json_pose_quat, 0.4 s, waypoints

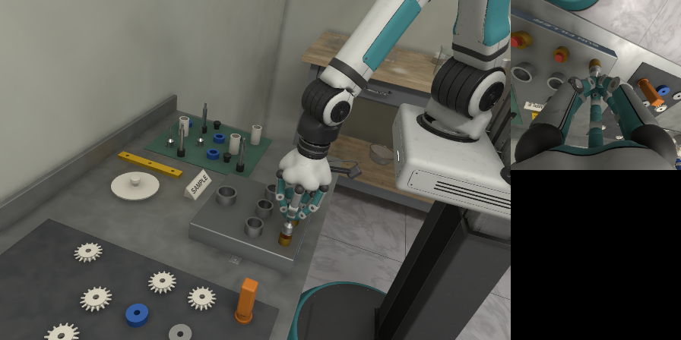R 354 284 141, 4 2 -100, 58 81 4, 2, tips 0 -10 148, 9 -3 148, 4 7 149, -5 7 149, -9 -3 147. Base. Camera 329 923 638, 15 -82 -54, -95 -27 15
{"arm": {"position": [0.354, 0.284, 0.141], "rotation": [0.015, 0.308, 0.951, 0.015], "gripper": 0.002, "thumb": [0.000, -0.010, 0.148], "index": [0.009, -0.003, 0.148], "middle": [0.004, 0.007, 0.149], "ring": [-0.005, 0.007, 0.149], "little": [-0.009, -0.003, 0.147]}, "base": [0.000, 0.000, 0.000]}

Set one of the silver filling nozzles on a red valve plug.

{"arm": {"position": [0.354, 0.285, 0.130], "rotation": [0.015, 0.307, 0.951, 0.015], "gripper": 0.004, "thumb": [0.000, 0.006, 0.139], "index": [-0.005, 0.002, 0.138], "middle": [-0.007, -0.009, 0.136], "ring": [0.005, -0.012, 0.136], "little": [0.007, 0.000, 0.136]}}
